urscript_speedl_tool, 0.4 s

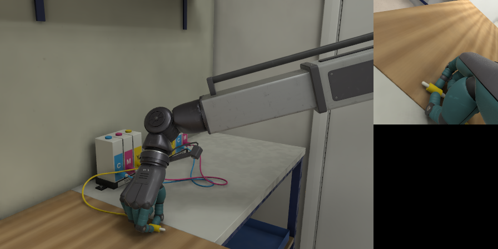R -70 383 607, 7 100 -3, -40 0 -92, 0, tips 18 37 103, 19 58 103, 7 32 75, -8 28 68, -17 30 59. Base. Camera 378, 0 24 97, 100 0 0

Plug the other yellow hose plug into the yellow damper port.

speedl(in_tool([0.008, -0.036, -0.127, -0.04, 0.01, 0.29]), a=5)
rq_move(255)
set_thumb([0.002, 0.002, -0.005])
set_index([0.000, 0.000, 0.000])
set_middle([0.000, 0.000, -0.007])
set_ring([0.000, 0.000, -0.006])
set_little([0.000, 0.003, -0.002])
set_base([0.000, 0.000, 0.000])
